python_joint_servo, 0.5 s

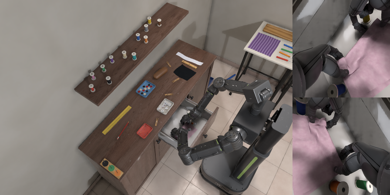R joints 69 8 -117 81 38 -48 79, 472 55 20, -13 -6 -99, 90 41 -15, 30, tips 13 18 105, 20 61 105, 5 61 105, -9 34 55, -18 33 50. L joints 61 48 -104 96 33 -40 61, 479 190 20, -13 4 -99, -94 30 14, 31, tips 12 -17 105, 20 -61 106, 5 -61 105, -8 -34 55, -18 -33 50. Torso joints 604. Base. Camera 69 959 1903, 38 -41 -83, -80 -60 -7
right.servo_j([1.212, 0.136, -2.040, 1.408, 0.667, -0.840, 1.372])
right.gripper.move(0.030)
right.move_thumb(0.013, 0.018, 0.105)
right.move_index(0.020, 0.061, 0.105)
right.move_middle(0.005, 0.061, 0.105)
right.move_ring(-0.009, 0.034, 0.055)
right.move_little(-0.018, 0.033, 0.050)
left.servo_j([1.060, 0.834, -1.809, 1.684, 0.573, -0.695, 1.072])
left.gripper.move(0.031)
left.move_thumb(0.012, -0.017, 0.105)
left.move_index(0.020, -0.061, 0.106)
left.move_middle(0.005, -0.061, 0.105)
left.move_ring(-0.008, -0.034, 0.055)
left.move_little(-0.018, -0.033, 0.050)
torso.move(0.604)
base.move(0.000, 0.000, 0.000)

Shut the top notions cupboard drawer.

right.servo_j([1.345, 0.188, -2.019, 1.607, 0.739, -0.940, 1.400])
right.move_thumb(0.012, 0.018, 0.105)
right.move_middle(0.006, 0.061, 0.105)
right.move_ring(-0.009, 0.034, 0.054)
left.servo_j([1.193, 0.928, -1.831, 1.878, 0.653, -0.803, 1.072])
left.move_index(0.020, -0.062, 0.105)
left.move_middle(0.006, -0.062, 0.106)
